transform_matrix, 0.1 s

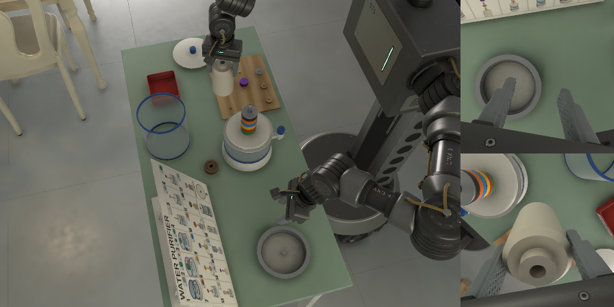R 557 -106 1043, 1 0 -100, 90 -43 1, 67. L 497 348 942, 32 -13 -94, -38 -92 0, 50. Camera 750 748 2077, -12 -47 -87, -97 25 0
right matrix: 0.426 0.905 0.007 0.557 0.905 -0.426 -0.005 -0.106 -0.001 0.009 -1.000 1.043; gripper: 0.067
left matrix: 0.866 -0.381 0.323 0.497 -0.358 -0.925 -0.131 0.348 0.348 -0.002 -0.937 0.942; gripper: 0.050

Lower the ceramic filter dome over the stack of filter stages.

right matrix: 0.425 0.905 0.005 0.536 0.905 -0.425 -0.004 -0.064 -0.001 0.006 -1.000 1.080; gripper: 0.055
left matrix: 0.866 -0.381 0.323 0.497 -0.358 -0.924 -0.131 0.348 0.349 -0.002 -0.937 0.942
